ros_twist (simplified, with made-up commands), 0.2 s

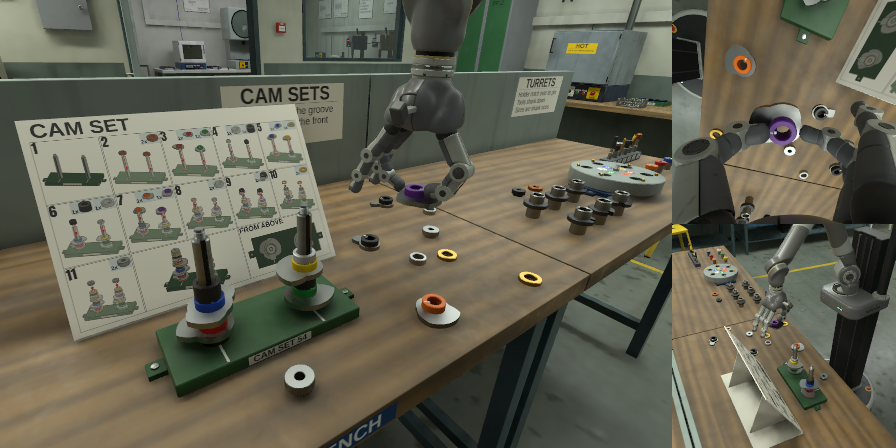R 532 28 154, 3 0 -100, 99 14 3, 35, tips 0 -29 157, 30 96 176, 0 30 161, -30 95 176. Camera 206 516 362, 65 -63 -43, -68 -73 3

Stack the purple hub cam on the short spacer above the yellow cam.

twist: {linear: {x: 0.024, y: 0.245, z: 0.099}, angular: {x: 0.00, y: 0.02, z: -0.41}}
gripper: {position: 0.021}
thumb: {thumb_x: 0.000, thumb_y: 0.000, thumb_z: 0.000}
index: {index_x: 0.000, index_y: 0.000, index_z: 0.000}
middle: {middle_x: 0.000, middle_y: 0.000, middle_z: 0.000}
ring: {ring_x: 0.000, ring_y: 0.000, ring_z: 0.000}
